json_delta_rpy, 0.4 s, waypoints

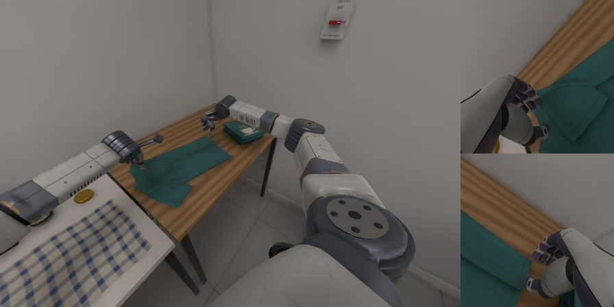R 719 -432 91, 18 0 -98, 98 3 18, 31, tips 15 25 124, 21 71 125, 4 71 125, -12 72 122, -27 74 109. L 697 -82 84, 14 -2 -99, -98 11 -14, 33, tips 15 -23 125, 21 -71 125, 4 -71 125, -12 -71 122, -28 -73 110. Base. Head -41 40. Camera 114 -56 525, 57 -50 -65, -66 -75 0

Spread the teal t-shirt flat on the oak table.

{"right": {"position": {"x": -71.2, "y": 2.1, "z": -17.7}, "rotation": {"roll": 0.0, "pitch": 5.3, "yaw": -1.4}, "grip": 0.31, "thumb": {"thumb_x": -1.0, "thumb_y": 0.0, "thumb_z": 0.0}, "index": {"index_x": 0.0, "index_y": -1.8, "index_z": 0.0}, "middle": {"middle_x": -0.7, "middle_y": -1.3, "middle_z": 0.0}, "ring": {"ring_x": 0.0, "ring_y": -2.5, "ring_z": 0.0}, "little": {"little_x": 0.0, "little_y": -2.0, "little_z": 0.0}}, "left": {"position": {"x": -99.0, "y": -20.6, "z": -14.0}, "rotation": {"roll": 0.5, "pitch": 4.0, "yaw": 1.3}, "grip": 0.29, "thumb": {"thumb_x": 0.1, "thumb_y": -3.1, "thumb_z": -0.5}, "index": {"index_x": 0.0, "index_y": 2.2, "index_z": 0.0}, "middle": {"middle_x": 1.2, "middle_y": 0.8, "middle_z": 0.0}, "ring": {"ring_x": 0.0, "ring_y": 2.1, "ring_z": 0.0}, "little": {"little_x": -0.1, "little_y": 2.5, "little_z": 0.0}}, "base": {"forward": -0.1, "left": 0.2, "turn_left": 0.0}}
